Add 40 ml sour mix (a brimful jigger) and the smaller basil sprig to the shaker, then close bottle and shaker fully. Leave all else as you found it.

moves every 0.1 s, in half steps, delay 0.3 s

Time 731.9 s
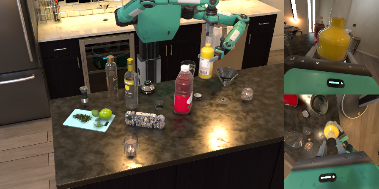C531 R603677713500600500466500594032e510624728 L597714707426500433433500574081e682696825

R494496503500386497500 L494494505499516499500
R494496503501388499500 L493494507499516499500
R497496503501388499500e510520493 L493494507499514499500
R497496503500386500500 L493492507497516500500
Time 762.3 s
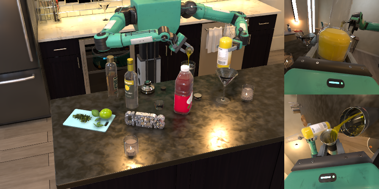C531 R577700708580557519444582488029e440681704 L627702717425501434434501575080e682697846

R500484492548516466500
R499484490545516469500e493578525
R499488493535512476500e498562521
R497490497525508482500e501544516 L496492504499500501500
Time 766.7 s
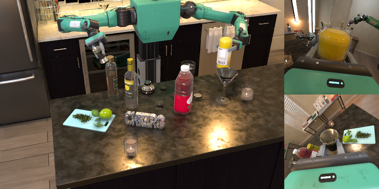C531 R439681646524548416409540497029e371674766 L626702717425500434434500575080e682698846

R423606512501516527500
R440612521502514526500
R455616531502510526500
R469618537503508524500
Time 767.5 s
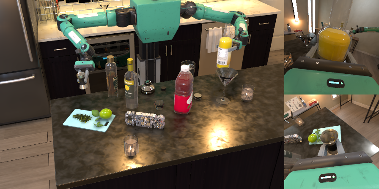C531 R413723651492550414401508514029e368675775 L626702716425500434434500575080e682698845

R497566508500500503500
R498540504
R498522504
R498508504
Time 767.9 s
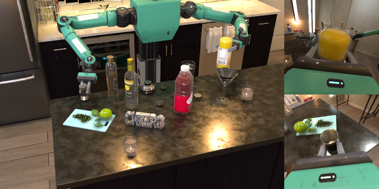C531 R412746655487550414401500516029e370677770 L626702716425500434434500575080e682698845

hold
hold
hold
hold
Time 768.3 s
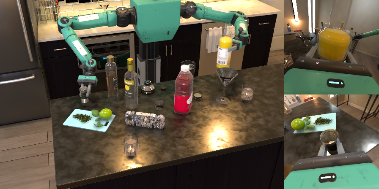C531 R412748655487549414401501516029e370678769 L627702717425500434434500575080e682698845

R497506503503500500531
R499504501503500500540
R497496500500500500532
hold
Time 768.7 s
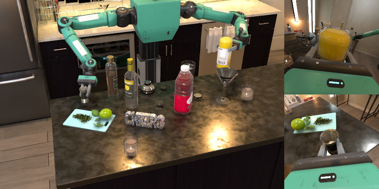C531 R412748655487549414401501516031e370678769 L627702717425500434434500575080e682698845

hold
R500494506
R500486514
R502472528
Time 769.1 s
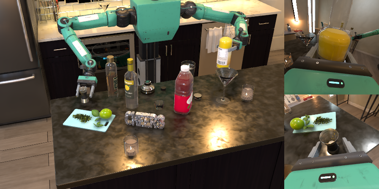C531 R412748654487550414401501516074e370678769 L626702716425500434434500575080e682698845

R505448553501502499500
R508424567504506496497
R500406555512520486500
R492406527521532475496
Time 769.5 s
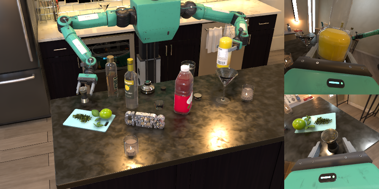C531 R413743660487550415401501516074e368675775 L626702716425500434434500575080e682698845

R482430475534540469500
R481456433544544465496
R505478408549542462500
R536490409552538462500
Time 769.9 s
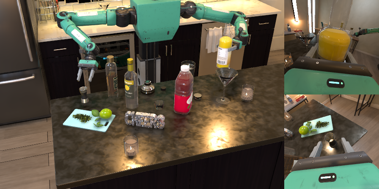C531 R412725665479564426407511536067e367673779 L627702717425500434434500575080e682698845

R570498426554532464500e580516343
R594506445555528465500e594510352
R595526461552526471500e599512369
R584550470547524478497e600520387
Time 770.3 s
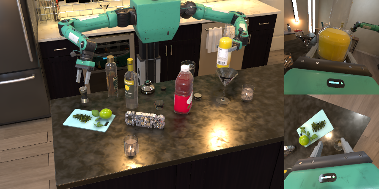C531 R418723647485591462425515565063e379678750 L626702716425500434434500575080e682698845

R556552481536520486497e578520425
R530540488522514491500
R507520496
R500504503501502499500
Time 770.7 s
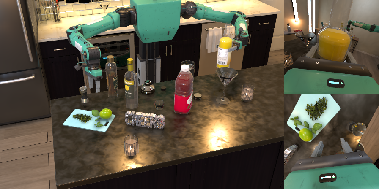C531 R435730640498600494438504578060e394680731 L627702717425500434434500575080e682698846

hold
hold
hold
R499500501
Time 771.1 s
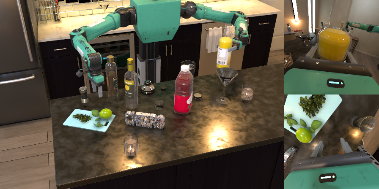C531 R437734639501600500442500581060e400683725 L626702717425500434434500575080e682697846

R499500501
R499500501
hold
hold
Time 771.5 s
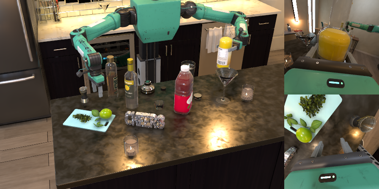C531 R437734638500600500442500581060e400683725 L627702716425500434434500575080e682698846

R498498504
hold
B503497502
B512489509
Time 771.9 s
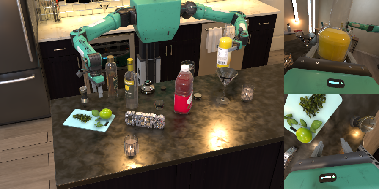C531 R437734638500600500442500581060e401683725 L627702717425500434434500575080e682697846

B523478519
B533469527
B539465530
B540464530
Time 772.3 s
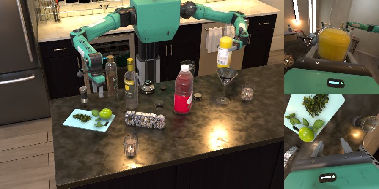C531 R440733632500600500439501580060e401683716 L628702716427500432432500573080e679698844

B535468527
B525477520
B512489510
hold
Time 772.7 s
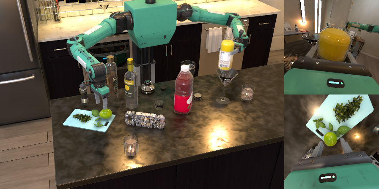C531 R447736606500600501434500575060e402683693 L627703703432500427427500568080e671698839

hold
hold
hold
hold
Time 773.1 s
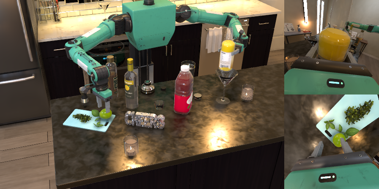C531 R450734601500600500432500573060e402682682 L628702703434500425425500566080e667697838

hold
hold
hold
hold
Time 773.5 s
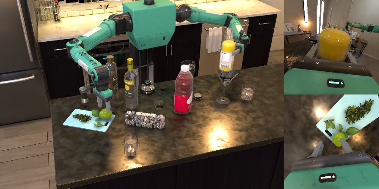C531 R450735599500600501432500573060e403683681 L628702701434500425425500566080e667698837

hold
R489510491
R474522481
R454538466
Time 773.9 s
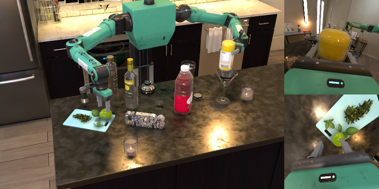C531 R450734600500600500432500573060e403683682 L628702702434500425425500566080e667697837

R443548457
R450556464
R467556476499500501500
R482548489
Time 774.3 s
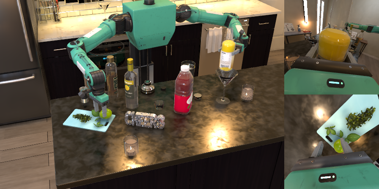C531 R443742593501600501432500573060e406685680 L628702702434500425425500566080e667697837

R494538500
R497526503
R497516506
R498506504
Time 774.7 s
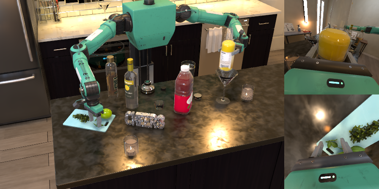C531 R439752589500600501432500573060e409689679 L628702702434500425425500566080e667697837

R497500503
hold
hold
hold
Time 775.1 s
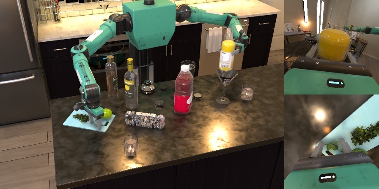C531 R439755590500600500432500573060e409691679 L628702702434500425425500566080e667697837

hold
R498496504
hold
R498496504
